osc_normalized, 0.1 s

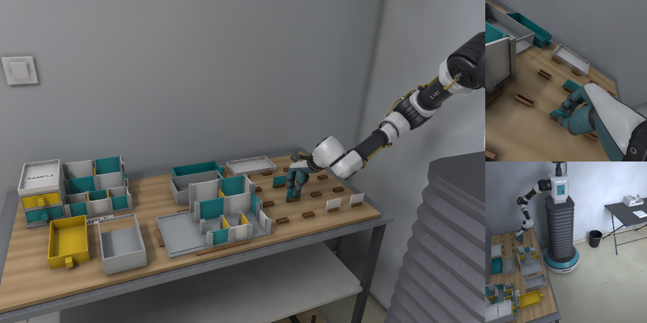R 244 -527 55, 14 1 -99, 4 -100 0, 2, tips 15 37 124, 24 53 125, 6 54 125, -10 40 66, -22 39 60. Base. Camera 797 409 692, -32 -84 -44, -94 35 3

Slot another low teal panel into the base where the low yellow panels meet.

[0.000, 0.000, 0.000, 0.000, 0.000, 0.000, 1.00, 0.006, 0.036, -0.015, -0.001, -0.015, -0.007, -0.006, -0.009, -0.008, 0.000, -0.006, -0.006, 0.000, 0.000, 0.000, 0.000, 0.000, 0.000]
